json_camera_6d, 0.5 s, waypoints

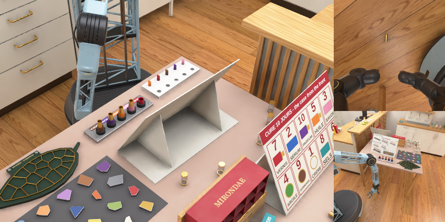R -354 231 2185, 10 68 72, -23 -69 68, 31, tips 0 -29 158, 30 125 157, 0 26 160, -30 124 157. Base. Camera 1982, 2 -74 -68
{"arm": {"position": [-0.354, 0.231, 2.185], "rotation": [-0.968, 0.234, -0.086, -0.229, -0.693, 0.684], "gripper": 0.031, "thumb": [0.000, -0.029, 0.158], "index": [0.030, 0.125, 0.157], "middle": [0.000, 0.026, 0.160], "ring": [-0.030, 0.124, 0.157]}, "base": [0.000, 0.000, 0.000]}

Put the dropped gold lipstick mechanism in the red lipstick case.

{"arm": {"position": [-0.356, 0.322, 2.270], "rotation": [-0.968, 0.234, -0.086, -0.229, -0.693, 0.684], "gripper": 0.032, "thumb": [0.000, -0.028, 0.158], "index": [0.030, 0.124, 0.157], "middle": [0.000, 0.027, 0.160], "ring": [-0.030, 0.125, 0.156]}, "base": [0.000, 0.000, 0.000]}
